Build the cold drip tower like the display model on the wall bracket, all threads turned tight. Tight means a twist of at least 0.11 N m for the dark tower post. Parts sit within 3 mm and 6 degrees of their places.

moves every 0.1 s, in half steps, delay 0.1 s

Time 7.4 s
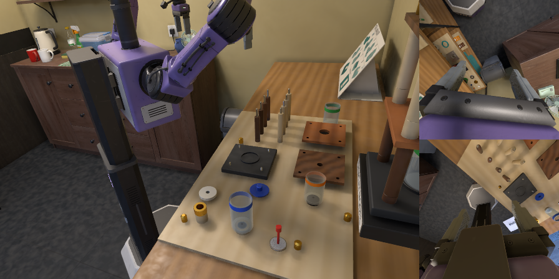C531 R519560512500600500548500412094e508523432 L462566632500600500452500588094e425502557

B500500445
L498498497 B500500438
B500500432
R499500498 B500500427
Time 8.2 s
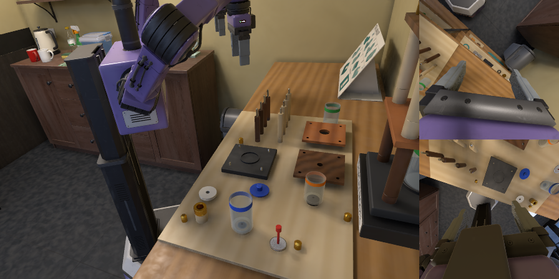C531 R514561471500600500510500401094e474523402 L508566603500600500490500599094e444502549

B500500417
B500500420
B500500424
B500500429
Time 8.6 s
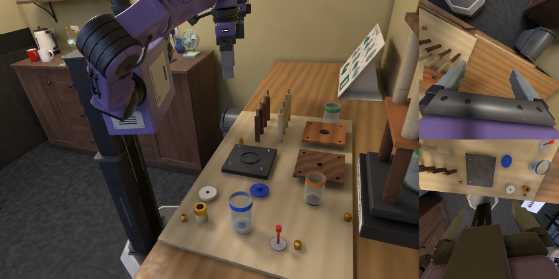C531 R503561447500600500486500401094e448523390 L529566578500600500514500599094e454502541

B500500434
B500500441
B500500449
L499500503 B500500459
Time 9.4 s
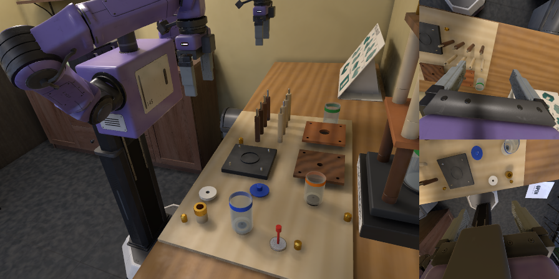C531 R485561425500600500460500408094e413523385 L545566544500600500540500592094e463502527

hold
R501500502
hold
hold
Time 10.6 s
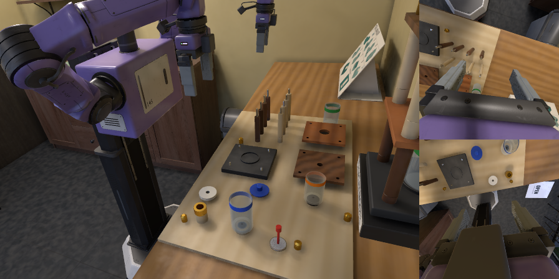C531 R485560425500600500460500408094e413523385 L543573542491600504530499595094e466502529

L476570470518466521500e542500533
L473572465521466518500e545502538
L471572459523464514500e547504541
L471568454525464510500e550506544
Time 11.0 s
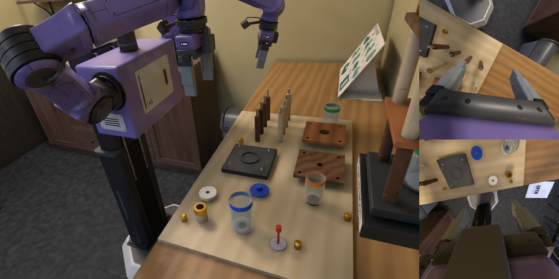C531 R485560425500600500460500408094e413523385 L539586536477597512510490599094e473501535

L469562448525462503500e553508547
L471554443524462497500e553510549
L472546437521462489500e549514552
L476536432516462485500e549518552
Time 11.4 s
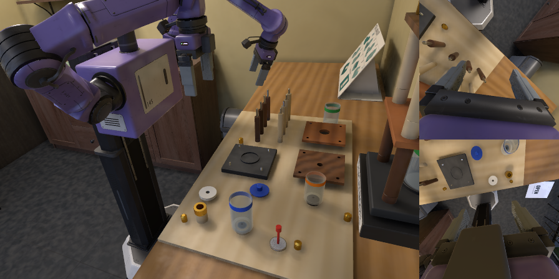C531 R485560425500600500460500408094e413523385 L534598527471593521487474596094e482503543

L478526429510462479500e548520553
L484516427506460475500e544522555
L487506428499460472500e541522552
L492496427494460473500e537524550
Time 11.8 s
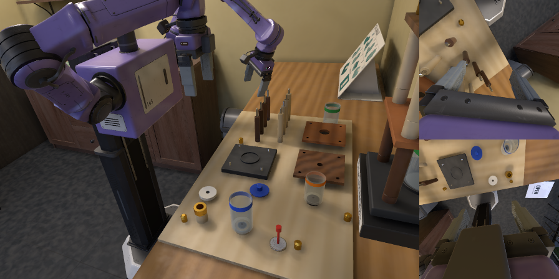C531 R485560425500600500460500408094e413523385 L530602514479595522461471587094e491506552

L494486431488460474500e533524548
L497480436485460476500e528524544
L498476442483462477500e524522542
L501474450483466480500e520520535
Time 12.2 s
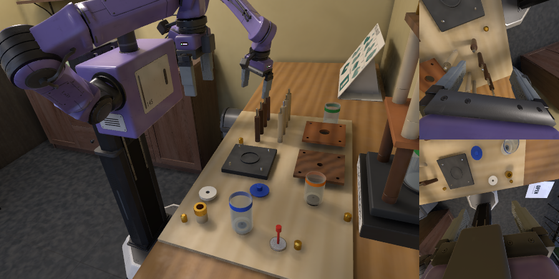C531 R485560425500600500460500408094e413523385 L530600501490599512437484576094e497511560

L502474458485470484500e517518530
L503478467486476490500e512514523
L502484477490484492500e508510516
L501490487492490495500e504506510
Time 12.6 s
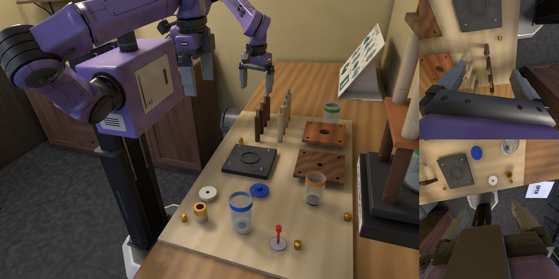C531 R485560425500600500460500408094e413523385 L530595494499600502424498564094e500514566

Le502504506
hold
hold
R501502497 L500504500500500500460
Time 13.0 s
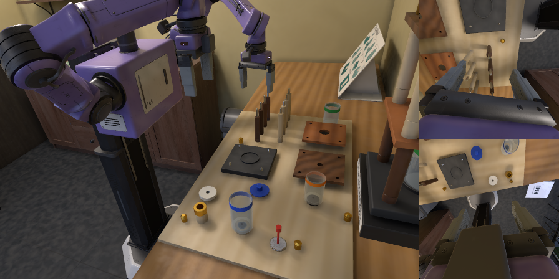C531 R485560425500600500460500408094e413523385 L530594493500600500422500562094e500515567

R503518482 L500522500501500502460
R506540461 L498544501501500502465
R509570433 L500572500e523518488
R512592411 L502590499e530524483
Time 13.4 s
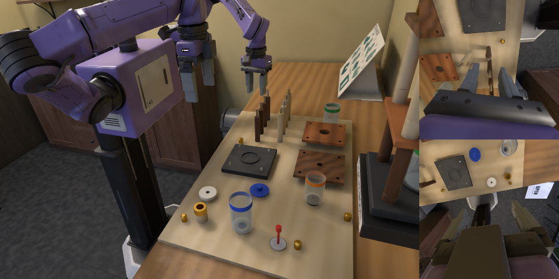C531 R485565421500600500460500408094e413525384 L530599493500600500421500562042e501515566

R512604400 L500600500e534528479
R512602400 L500600500e532528475
R508586416 L499596503e532530472
R508564438 L499592503e531530471
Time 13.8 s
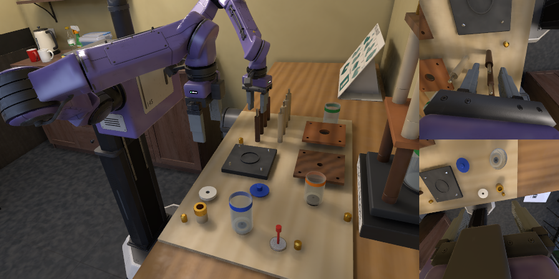C531 R488583404500600501460500408094e410537376 L530617493499600500422499562042e507520563

R504536465 L499580503e526528474
L498562501e519524478
R501502497 L500536500
hold
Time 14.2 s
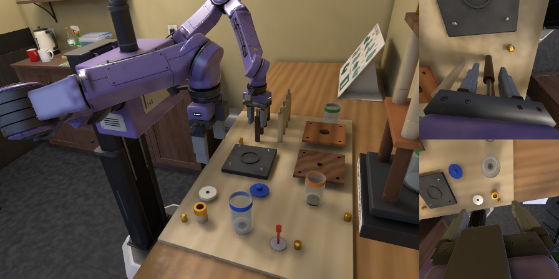C531 R489590397500600500460500408094e409543373 L530631493499600500422499562042e512525558

hold
L498500501
hold
L500500500500500500460
L500500500500500500460
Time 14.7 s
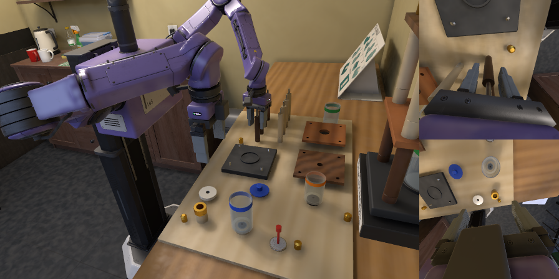C531 R489589397500600500460500408094e409542373 L530632493499600500422500562042e512526557

L500500500500500500475
hold
L500496500
L500472500
L498446494
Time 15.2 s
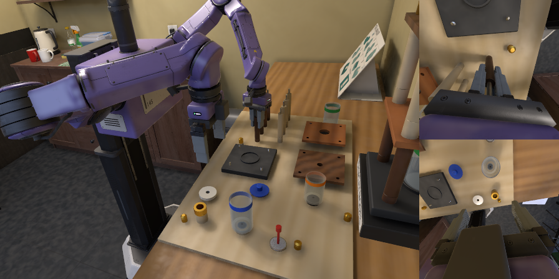C531 R489589397500600500460500408094e409542373 L530632493500600500422500562019e512526557

L496428464502498499500e481476493
L492428427502496499500e485480458
L487450387500492500500e491492415
L485476365500490500500e494506390
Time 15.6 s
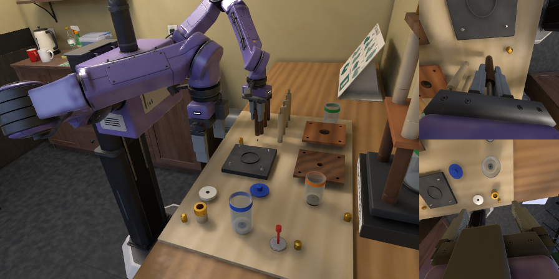C531 R489589398500600500460500408094e409542373 L530621488500600501421500561019e509522556

L483494354500490500500e494520376
L482498353499490498500e490532376
L482500353497488499500e479536374
L484504359497488499500e465540375
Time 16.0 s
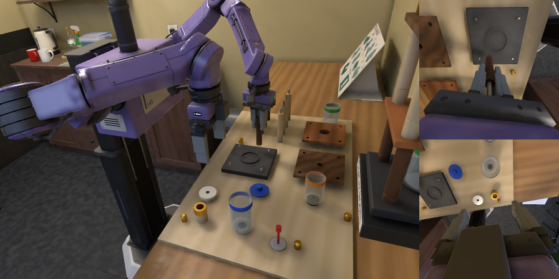C531 R489589397500600500460500408094e409542373 L527618462500600502417499556019e508525534

L487518390497492499500e470540401
L493534429
L498532468497498499500
hold
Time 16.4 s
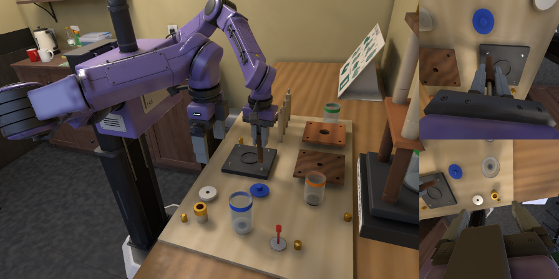C531 R489590397500600500460500408094e409542373 L525620441500600501414499552019e504532515

hold
hold
hold
hold
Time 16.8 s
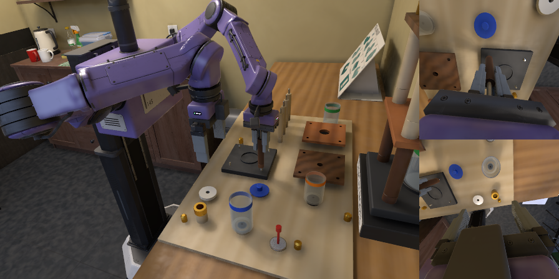C531 R489589398500600500460500408094e409542373 L525623440500600500414500551019e504534514

L502500503
L503502505
hold
L501504502
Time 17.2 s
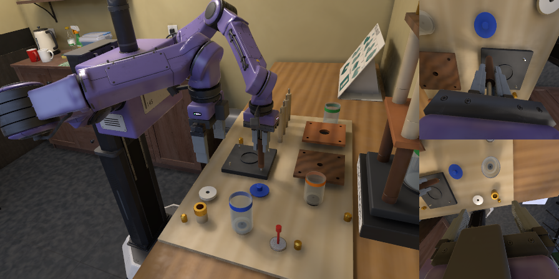C531 R489589397500600500460500408094e409542373 L525623440500600500414500551019e504533514

L500506500
L500510500
L498510501
L498510501
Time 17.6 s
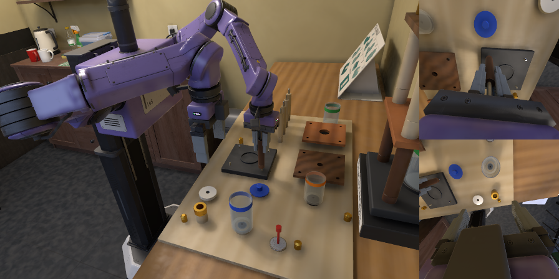C531 R489589397500600500460500408094e409542373 L525624441500600500414500551019e504534514

L498510501
L500510500
hold
hold
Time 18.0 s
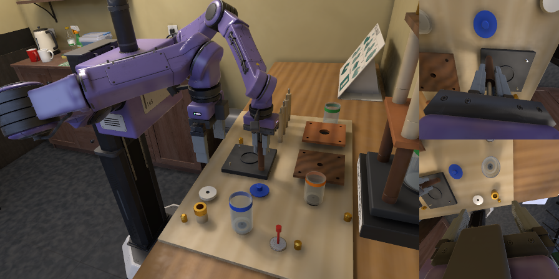C531 R489589397500600500460500408094e409542373 L525626441500600500414500551019e504535513

hold
L499502503500550500500
L499502503500600500500e528522518
L501502502500636500500
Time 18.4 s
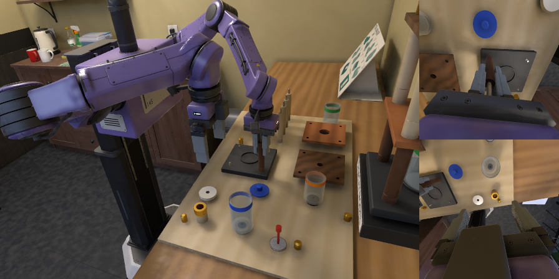C531 R489589397500600500460500408094e409542373 L525626441500600500418500557019e505535514

L498502501500642500500e538538523
L498502501501644502500
L498502501501644502500e535544521
L498502501501644502500
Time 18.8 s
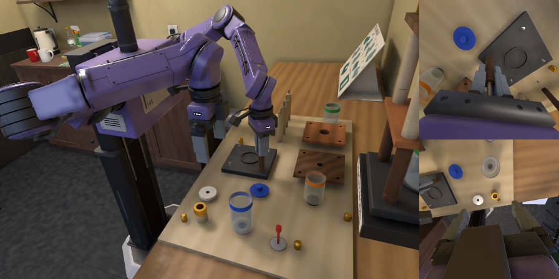C531 R489589397500600500460500408094e409542373 L525626440501600500489500599019e511541517

L498502501501644502500e529546515
L498502501501646502500
L498502501501646502500e523548514
L498502501501644502500
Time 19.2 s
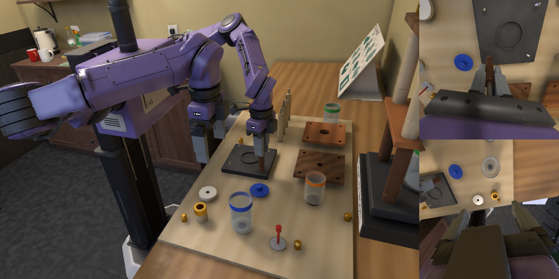C531 R489589397500600500460500408094e409542373 L525626440501600500571500570019e516548521

L498502501501644502500e518548510
L499502503501644502500
L499502503501644502500e513544509
L499502503500644500500e512546507
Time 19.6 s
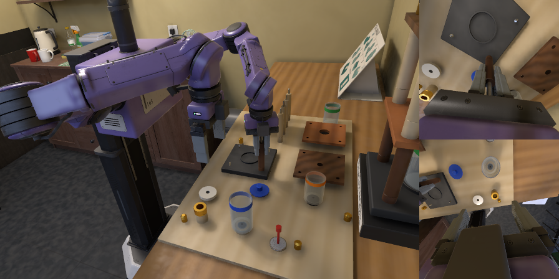C531 R489589397500600500460500408094e409542373 L525626440500600500599500488019e519556523

L499502503500644500500
L499502503500644500500e508544505
L499502503500644500500
L499502503500644500500e505544504
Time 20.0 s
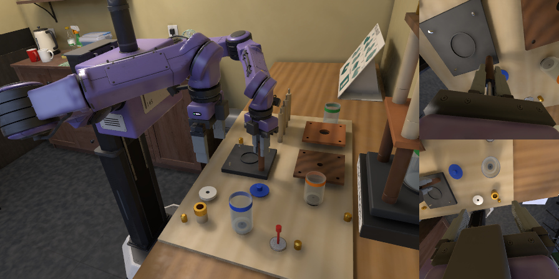C531 R489589397500600500460500408094e409542373 L525626440500600500552500414019e520563524

L499502503501644502500
L499502503501644502500e500544500
L499502503501644502500
L499500503500642500500e498544501
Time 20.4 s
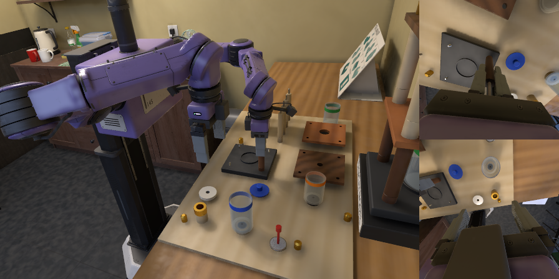C531 R489589397500600500460500408094e409542373 L525626440500600500465500406019e521570524

L499500503500642500500
L501500502501644502500e494540499
L500500500501644502500
L500500500501644502500e491536494
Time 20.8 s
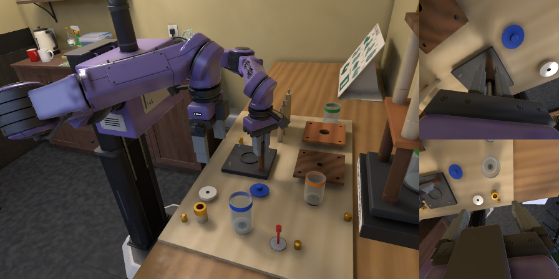C531 R489589397500600500460500408094e409542373 L525626441500600500405500469019e521577524

L498500501500636500500
L498500501500594500500
L498500501500546500500
hold
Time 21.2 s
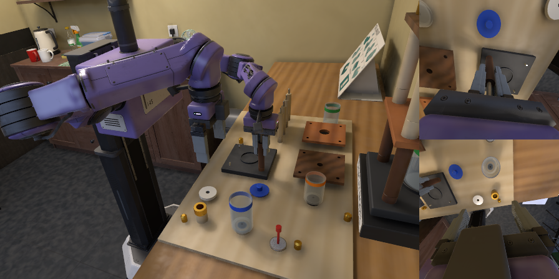C531 R489589397500600500460500408094e409542373 L525626441500600500412500548019e519582524

hold
hold
L498500501500500500513
L497500499501490502500e497504495
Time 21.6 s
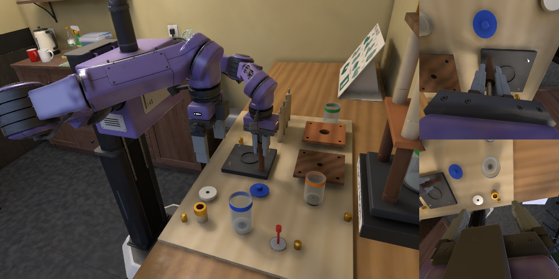C531 R489589397500600500460500408094e409542373 L525626441500600500415500553019e519583524

L497500499501448502500
L500500500500402500500e505480504
L503500501500370500500
L501500502500360500500e508468505
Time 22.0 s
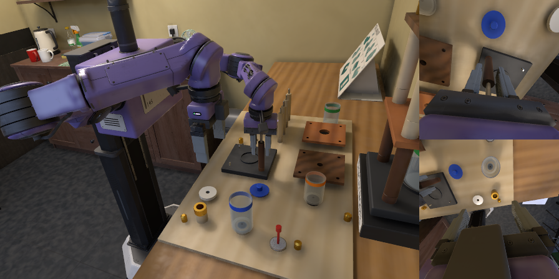C531 R489589397500600500460500408094e409542373 L525626440500600500402500518032e520581523

L500498500500356500500
L498500501500356500500e505470504
L500498500500356500500
L500500500500356500500e502470499
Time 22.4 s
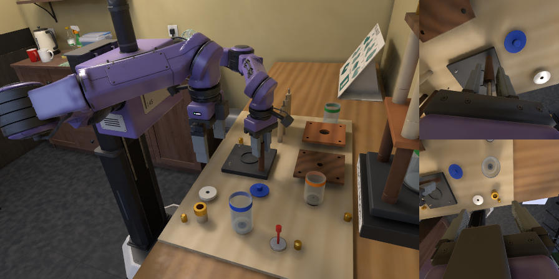C531 R489589397500600500460500408094e409543373 L525627441500600500425500434032e521575524

L500498500502356499500
L500500500502356499500e498462497
L500500500500358500500
L500500500500358500500e497464499
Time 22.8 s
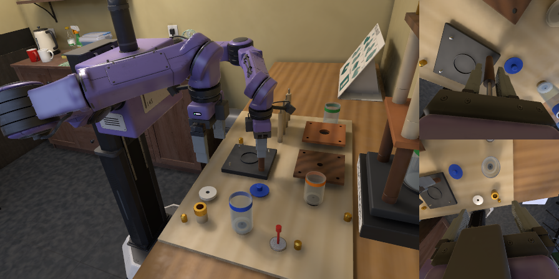C531 R489590398500600500460500408094e409542373 L525627440500600500505500400032e521568524

L500498500500356500500
L499500503500356500500e495464496
L500500500500356500500
L500500500500358500500e490462492
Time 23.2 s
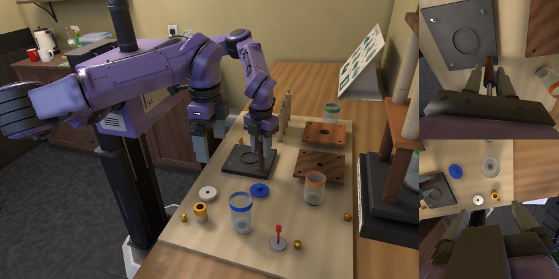C531 R489589398500600500460500408094e409542373 L525627441500600500581500442032e520561524

L500498500500358500500
L501498502501356502500e487462491
L500498500500356500500
L500500500500356500500e483464487
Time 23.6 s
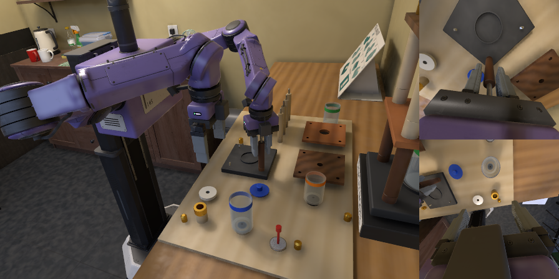C531 R489589397500600500460500408094e409542373 L525626440500600500596500528032e518553522

L500500500500358500500
L498500501500358500500e479464485
L501498502500356500500
L500498500500356500500e474462481
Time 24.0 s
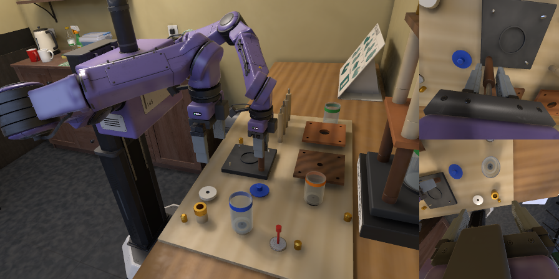C531 R489589397500600500460500408094e409543373 L525627440500600500538500592032e514546520

L500498500500356500500
L500500500500358500500e468466480
L500500500500358500500
L500500500500366500500e468472480
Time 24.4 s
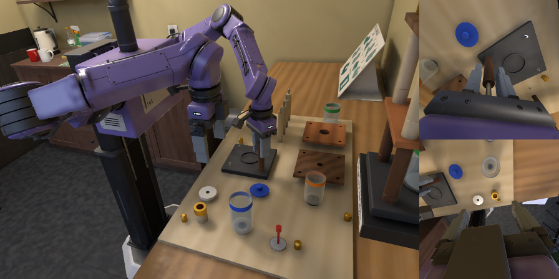C531 R489589397500600500460500408094e409542373 L525627440500600500451500587032e509539516

L500498500500406500500
L500500500500454500500
L501500502
hold
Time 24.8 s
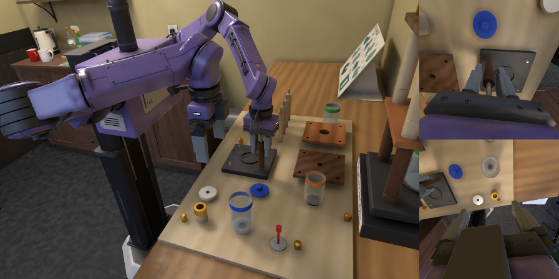C531 R489589397500600500460500408094e409542373 L525626440500600500414500551032e505535513

hold
L500498500500500500468
L500498500500508500500
L499498498500550500500
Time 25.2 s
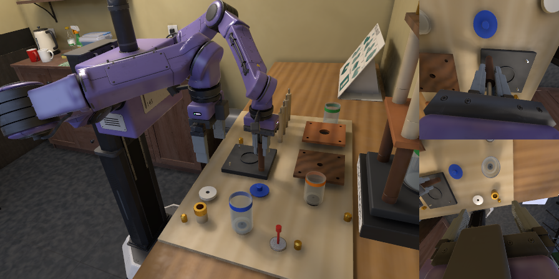C531 R489589397500600500460500408094e409542373 L525626440500600500414500551019e505535513

L497498499500598500500e525522517
L498498501500632500500
L498498501500642500500e537536524
L498498501500644500500
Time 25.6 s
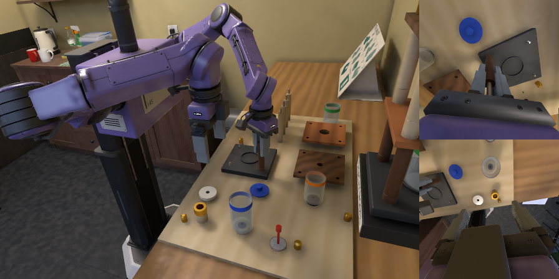C531 R489589397500600500460500408094e409542373 L525626440500600500458500591019e508538515

L498498501501644502500e535544521
R498498501 L498498501501644502500
L498498501501642502500
L497498502501642502500e524542515
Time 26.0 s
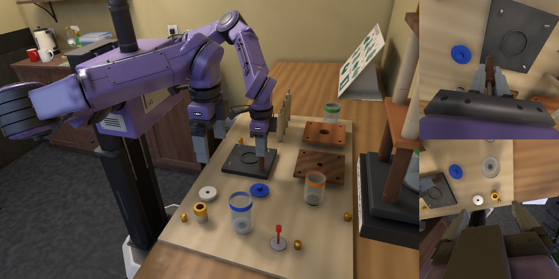C531 R489589397500600500460500408094e409542373 L525626440501600500545500589019e514545519

L497498502501644502500
L498498501501644502500e520546513
L498498501501644502500
L499498503501642502500e514546508
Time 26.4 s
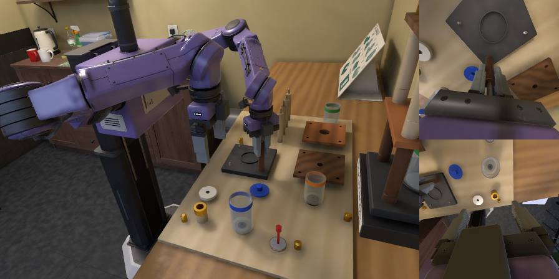C531 R489589397500600500460500408094e409542373 L525626440500600500598500520019e518552522

L499498503500642500500
L499498503500644500500e512546507
L499498503500644500500
L499498503500644500500e507540503
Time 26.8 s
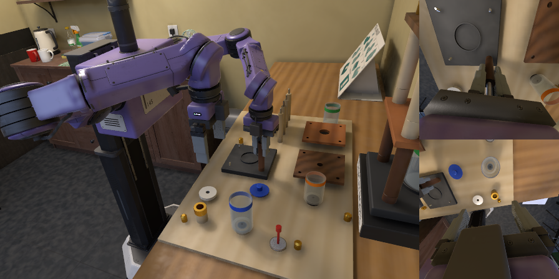C531 R489589397500600500460500408094e409542373 L525627440500600500577500436019e520560523

L501498502500642500500
L501498502500642500500e504540502
L501498502500644500500
L500498500501644502500e499540498
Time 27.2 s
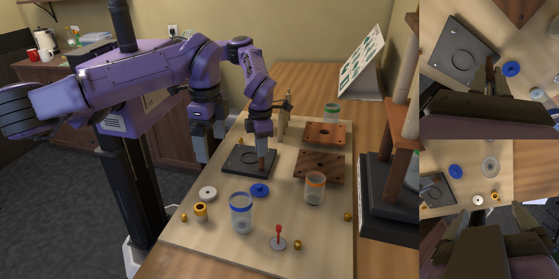C531 R489589397500600500460500408094e409543373 L525627440500600500487500401019e521569524

L500498500501644502500
L500498500501642502500e496542498
L500498500500644500500
L500498500500644500500e495538496
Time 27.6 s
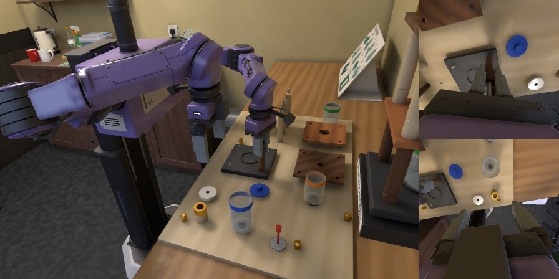C531 R489589397500600500460500408094e409542373 L525627440500600500421500439019e521574524

L500498500500644500500
L500498500500644500500e492536495
L499498498500636500500
L499498498500594500500
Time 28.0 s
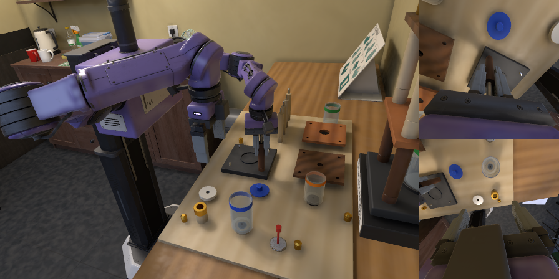C531 R489589397500600500460500408094e409542373 L525627441500600500403500524019e520580524

L499498498500546500500
hold
hold
hold
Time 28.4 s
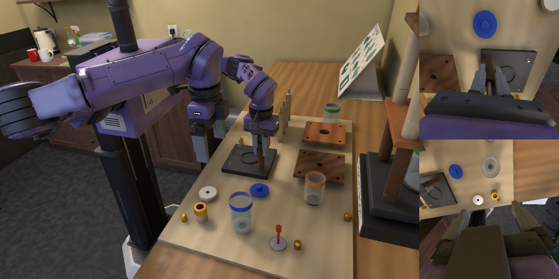C531 R489589398500600500460500408094e409542373 L525627440500600500415500553019e519583523

L497498499500498500513
L497498499500490500500e500500496
L497500499500450500500e502494499
L500500500500402500500
